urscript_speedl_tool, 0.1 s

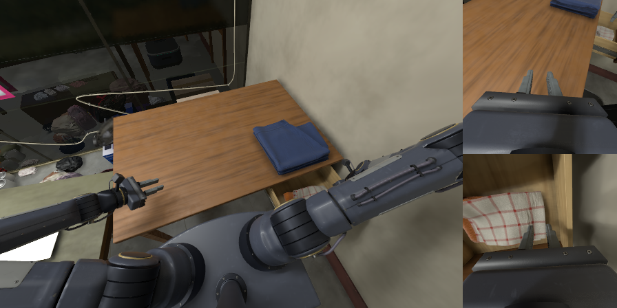R 504 782 282, -2 100 1, 97 1 23, 25. L -292 633 262, 61 56 56, 68 0 -74, 28. Base. Head -17 57. Camera 1505, 0 84 54, 100 0 0

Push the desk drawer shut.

speedl(in_tool([-0.018, -0.022, -0.076, 0.07, 0.06, 0.17]), a=5) # right
rq_move(193) # right
speedl(in_tool([0.000, 0.000, 0.000, 0.00, 0.00, 0.00]), a=5) # left
rq_move(190) # left
set_base([0.000, 0.000, 0.00])
set_head([0.00, 0.00])
